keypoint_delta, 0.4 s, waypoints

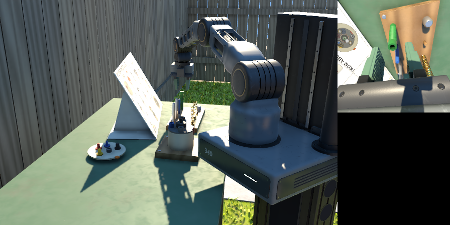R 59 431 1541, 0 100 1, 97 0 -22, 38. Base. Camera 561, 0 34 94, 100 0 0

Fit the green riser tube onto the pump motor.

R499535503 B500500500
